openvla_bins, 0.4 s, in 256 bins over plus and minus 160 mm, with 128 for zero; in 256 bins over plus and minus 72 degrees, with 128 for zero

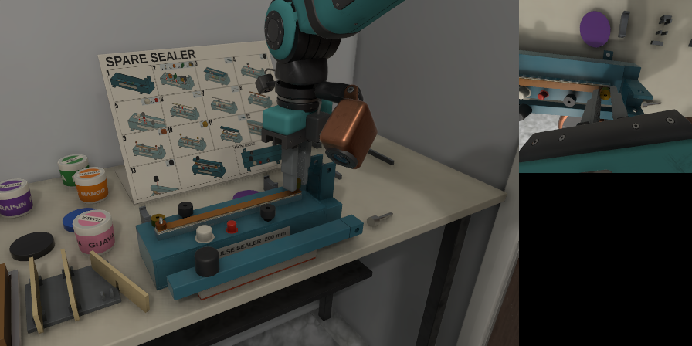R 56 9 636, 0 89 45, 67 -33 67, 18. Camera 379, 0 -89 -45

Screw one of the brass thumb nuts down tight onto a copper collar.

128 128 129 128 129 129 1
